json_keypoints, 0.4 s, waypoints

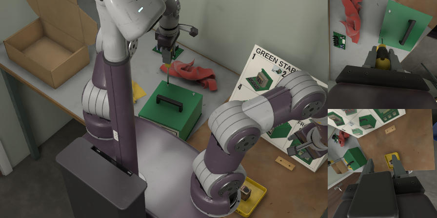R 428 -256 1099, 27 41 -87, -17 -87 -47, 54. L 494 311 1091, 2 1 -100, -95 -30 -2, 33. Base. Camera -529 -501 2313, 51 41 -76, 63 -78 0
{"right": {"points": [394.9, -305.2, 1202.8, 434.2, -223.6, 1115.8, 421.4, -287.5, 1081.4]}, "left": {"points": [492.2, 310.2, 1211.1, 468.9, 303.0, 1090.7, 519.5, 318.8, 1091.6]}, "base": [0.0, 0.0, 0.000]}

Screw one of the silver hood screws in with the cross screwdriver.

{"right": {"points": [395.3, -305.1, 1202.6, 434.2, -223.4, 1115.6, 422.0, -287.5, 1081.2]}, "left": {"points": [490.7, 311.0, 1209.2, 484.0, 317.8, 1089.1, 499.9, 305.7, 1089.2]}, "base": [0.1, -0.6, 0.000]}
